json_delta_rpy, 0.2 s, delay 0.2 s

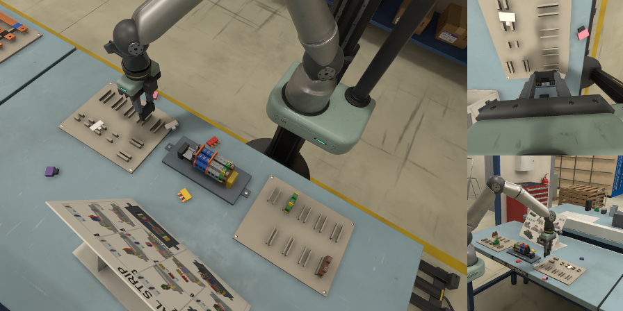R 414 -362 124, 0 0 -100, -100 0 0, 37. Base. Camera 816 75 840, -48 -17 -86, -51 85 12

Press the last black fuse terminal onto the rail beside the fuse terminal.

{"arm": {"position": {"x": 4.4, "y": 45.1, "z": 4.8}, "grip": 0.00}}
